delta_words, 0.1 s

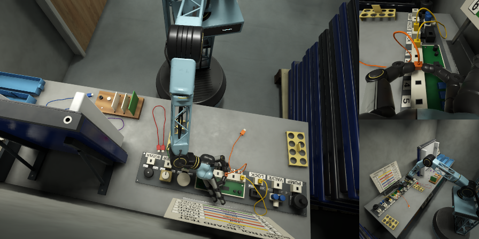R 194 1079 132, 81 55 -23, -26 -1 -96, 13, tips 0 -21 157, 30 126 155, 0 15 159, -30 123 159. Base. Camera 1140, -3 93 37, 100 3 0

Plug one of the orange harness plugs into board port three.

R right 2 down 6 near 1 tipright 1 close 13t500518490i500500500m500472482r500505495 B500500500
